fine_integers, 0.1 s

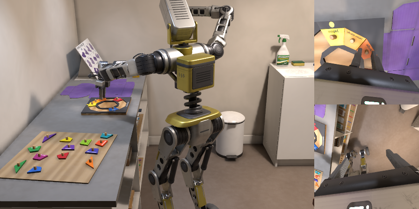R 394 -249 355, 0 0 -100, 0 -100 0, 110. L 623 207 44, 11 7 -99, 60 -80 1, 28. Base. Camera -1405 1116 794, 78 -51 -35, -56 -83 -3
39411,-24909,35488,31411,-7,-3,11000,62260,20690,4395,-29415,-9761,-1998,2762,0,0,0

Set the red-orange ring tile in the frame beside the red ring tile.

39398,-24905,35494,31411,-6,0,11000,61996,20949,6190,-29579,-9315,-2006,2762,0,5,3
